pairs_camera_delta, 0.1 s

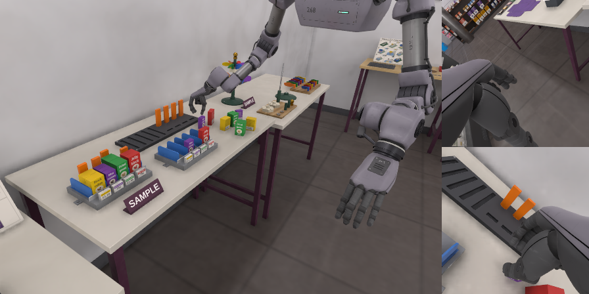R -117 -182 1454, -4 88 48, -89 -24 38, 30, tips 15 25 125, 23 70 125, 5 69 125, -11 40 66, -27 38 59. L 325 144 691, -4 88 48, 73 -30 62, 96, tips 15 12 123, 26 -105 124, 5 -106 125, -16 -106 122, -40 -102 103. Base. Camera 660, 4 -88 -47

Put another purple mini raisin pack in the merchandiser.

R: position x=+1 y=+1 z=-1 rotation rx=-0.1 ry=+0.0 rz=+0.0 grip=+1 thumb thumb_x=+0 thumb_y=+0 thumb_z=+0 index index_x=+1 index_y=+0 index_z=+0 middle middle_x=+0 middle_y=+0 middle_z=+0 ring ring_x=+0 ring_y=+0 ring_z=+0 little little_x=+0 little_y=+0 little_z=+0 | L: position x=+1 y=+0 z=-1 rotation rx=-0.1 ry=+0.0 rz=+0.0 | base forward=-5 left=-10 turn_left=-1.2
